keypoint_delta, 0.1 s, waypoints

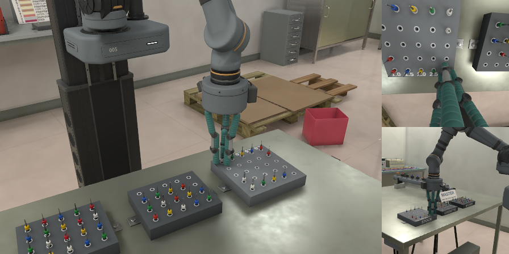R 71 443 691, 0 100 0, -29 0 -96, 15. Camera 484, -1 46 89, 100 1 0

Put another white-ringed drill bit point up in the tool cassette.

R500500500495499486504499514
